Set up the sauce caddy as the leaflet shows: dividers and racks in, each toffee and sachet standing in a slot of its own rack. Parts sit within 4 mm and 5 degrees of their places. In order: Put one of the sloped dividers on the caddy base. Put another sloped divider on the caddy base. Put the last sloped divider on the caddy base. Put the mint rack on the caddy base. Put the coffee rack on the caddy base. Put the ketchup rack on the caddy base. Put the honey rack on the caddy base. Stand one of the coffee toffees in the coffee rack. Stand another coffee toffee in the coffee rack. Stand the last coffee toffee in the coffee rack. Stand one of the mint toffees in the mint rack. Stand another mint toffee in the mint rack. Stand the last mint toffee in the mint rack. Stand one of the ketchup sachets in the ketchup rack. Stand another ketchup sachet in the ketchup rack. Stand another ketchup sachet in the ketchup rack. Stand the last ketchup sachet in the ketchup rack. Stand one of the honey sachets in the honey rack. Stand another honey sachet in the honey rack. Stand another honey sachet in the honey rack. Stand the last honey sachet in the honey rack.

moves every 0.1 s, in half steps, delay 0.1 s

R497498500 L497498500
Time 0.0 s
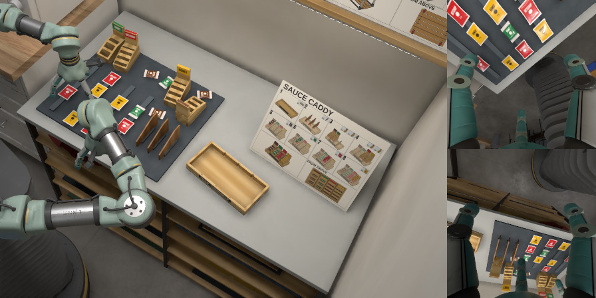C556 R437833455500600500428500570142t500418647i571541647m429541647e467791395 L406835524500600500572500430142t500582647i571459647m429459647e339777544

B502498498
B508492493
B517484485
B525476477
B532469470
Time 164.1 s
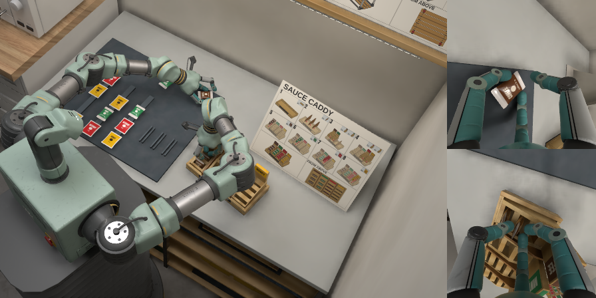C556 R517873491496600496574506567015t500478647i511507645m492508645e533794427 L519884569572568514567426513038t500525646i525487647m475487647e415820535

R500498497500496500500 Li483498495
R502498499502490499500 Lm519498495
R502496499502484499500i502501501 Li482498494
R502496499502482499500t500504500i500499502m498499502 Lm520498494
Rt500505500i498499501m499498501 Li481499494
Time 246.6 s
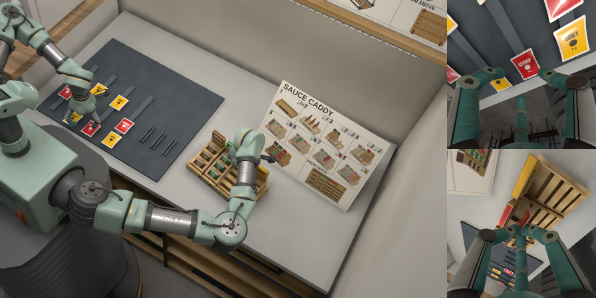C556 R544857473501596529434522428000t500489646i505503646m494503646e526807388 L407876523494600504584507447062t500539647i533481646m466480647e354793555

R490516503 L488550501
R493524501 L491542502
R498526497 L494528499
R501522494499500498500 L499514498t500496500i497502500m504502500
R502516496495502494500 L500506497t500495500i496502500m505503500
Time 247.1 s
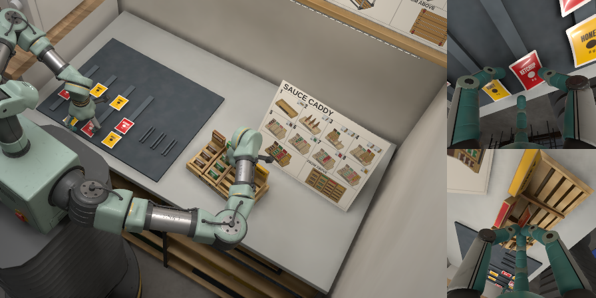C556 R542861473500596526435520427000t500489646i505503646m494503646e526808389 L406884523495600504584507447062t500540647i533481646m466480647e354798555

R497514500489504486500 L504502495501498502500t500499500i493504500m508505500
R487514510484504477500 L505502494502498503500t500498499i498501499m503502499
R483516513486502468500 L509502493t500495499i495503499m505503498
R485518514503498465500 L513498490505500509500
R492520509520492464500 L514494489507500512500t500493499i495503499m505503499
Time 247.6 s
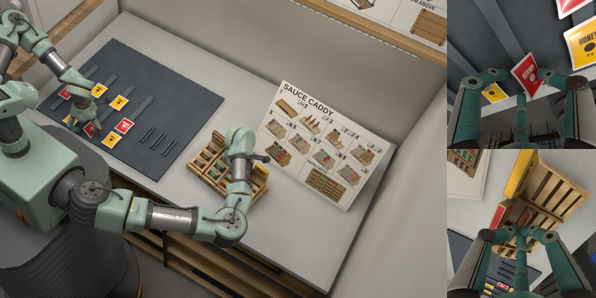C556 R542865474513597519436523427000t500489646i505503646m494503646e527809392 L407885522494600505585508447049t500535646i527484646m474485646e358798555

R495520504534488466500 L516492488508500514500t500495499i496503499m504502499
R496518501538486468500 L516490488509500511500t500495499i496502499m504502499
R496512501532488476500 L514490489506500508500t500495500i495503499m505503499
R497506502522490483500 L511490491t500495500i495503499m505503499
L508492494t500497502i498501502m502501502
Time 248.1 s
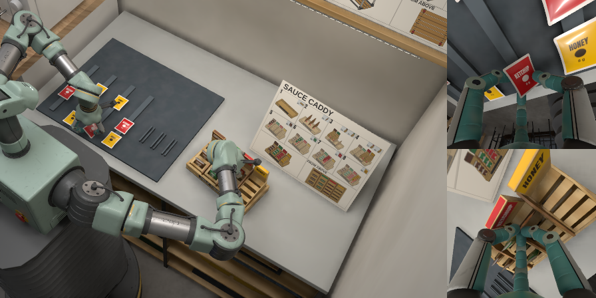C556 R542868475530587538449549429001t500488647i504505646m493503646e524813382 L410883520486599509584517448034t500527645i521488644m480488644e368797554

Ri488489491m514492491 L509492495m499500503
Lt500498501i500500502m500500502
R498500501 Lt500495500i497502501m503502501
Lt500495500i496502500m504502500
L499498498t500495500i496502500m504502500
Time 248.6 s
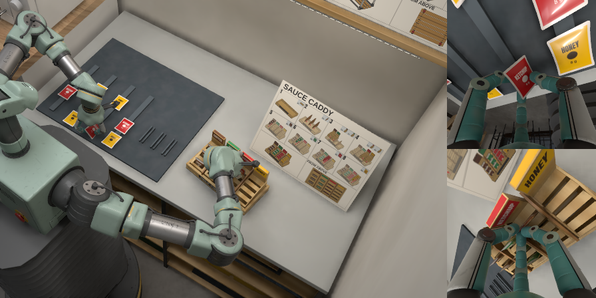C556 R542869476532585542451552430002t500487647i504505646m493503646e524813381 L412882520486598510584517448027t500522647i519489647m482490647e369796553

Lt500495500i495503500m505503500
Lt500495500
Lt500495500i496503500m505503500
Lt500501500i495503500m505503500
Li495503500m505503500
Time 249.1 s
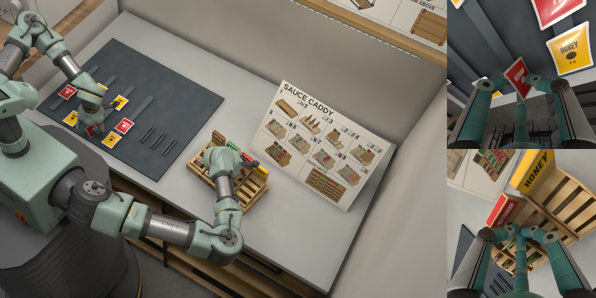C556 R542869476532585542451553430002t500487647i504505646m493503646e524813381 L412882519486598510584517448013t500515647i513493647m488493647e369796553

Li495503500m505503500
Li495503500m505503500
Li495503500m505503500
Lt500494498i493504496m508504496
Lt500484493i482510487m518510487
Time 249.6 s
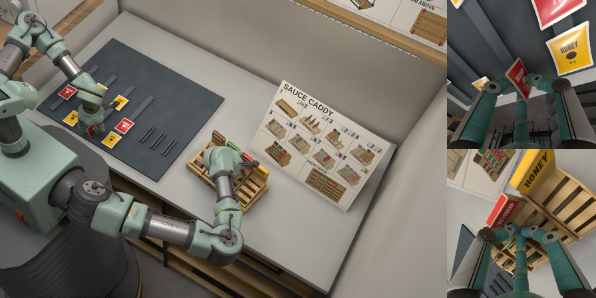C556 R542869476532585542451553430002t500487647i504505646m493503646e524813381 L412882519486598510584517448006t500518647i507497648m493497648e369796553

Lt500498500i497501499m503501499
Lt500494497i487506493m513506493
Lt500486492i478511484m522512484
Lt500479487i470516475m530516474
hold
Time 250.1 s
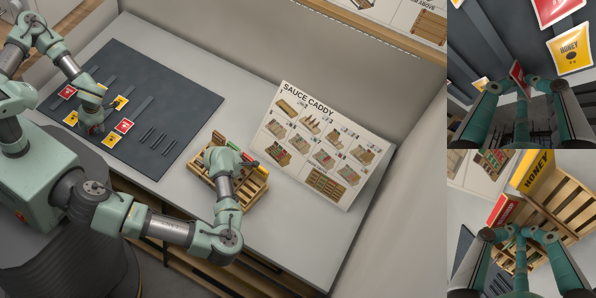C556 R542869476532585542451553430002t500487647i504505646m493503646e524813381 L412882519486598510584517448000t500514645i506499646m495499647e369796553

Ri489488491
hold
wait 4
L497498502
hold
hold
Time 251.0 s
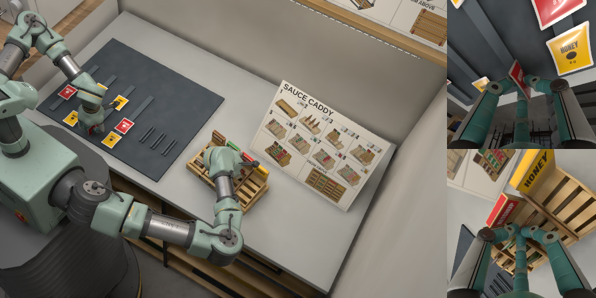C556 R542869476532585542451553430002t500487647i504505646m493503646e524813381 L412882520486598510584517448000t500513645i505499646m495499647e369796553

hold
R501500504
R502500506
hold
Rt500510495i492491494m511494494
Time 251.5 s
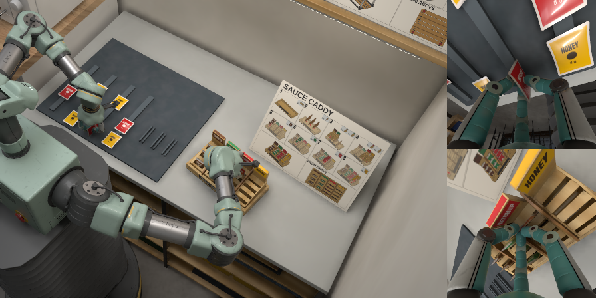C556 R542869476532585542451552430002t500487647i504505646m493503646e524813381 L412882520486599510584517448000t500513645i505499646m495499647e369796553

R501498504503500498500t500504498i497497498m504498498
R500496503506500495500t500499500i501500500m499500500
R498494501508500494500t500498500i502501500m498501500
R497492500508500494500t500498499i503501500m498502499 L497498500
Rt500497499i504502500m497503499
